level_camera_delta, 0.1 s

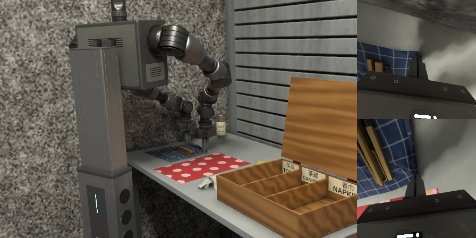R 108 619 2123, -4 100 8, 87 0 49, 3. L 18 625 2297, 3 100 1, 87 -4 48, 2. Base. Camera 639, -1 21 98, 100 6 0

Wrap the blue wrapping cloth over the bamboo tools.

R500502500500500500497 L498503499500500500498
